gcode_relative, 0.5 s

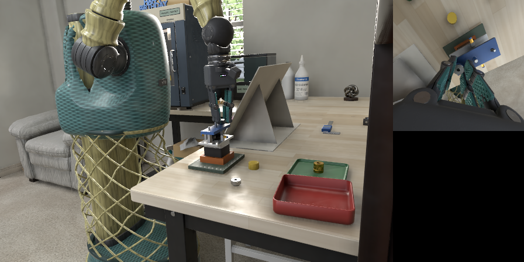R 560 -239 893, 0 0 -100, -75 -66 -1, 20. Camera 902 -1020 1054, -47 85 -23, 88 47 -6

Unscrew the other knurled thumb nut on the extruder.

G91 G1 X0.0 Y0.0 Z0.0 A0.0 B0.0 C0.4 S30.0
